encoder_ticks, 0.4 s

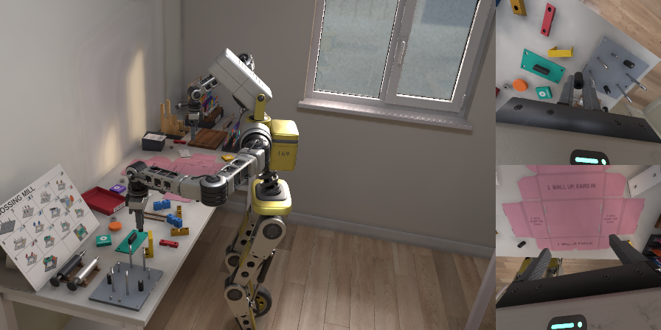R joints -7 127 -7 122 117 -60 25, 330 -370 231, 0 0 -100, 0 -100 0, 110. L joints 85 64 -87 93 87 -88 29, 460 360 173, 0 0 -100, 1 100 0, 17. Torso joints 449. Base. Camera 160 1677 1072, -5 -90 -44, -100 2 6
1965,3495,1972,3438,3379,1368,2331,110,3011,2776,1060,3105,3042,1041,2372,17,449,0,0,2048

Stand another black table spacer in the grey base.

1966,3496,1972,3438,3379,1368,2332,110,3012,2812,1068,3110,3046,1035,2341,8,449,0,0,2048
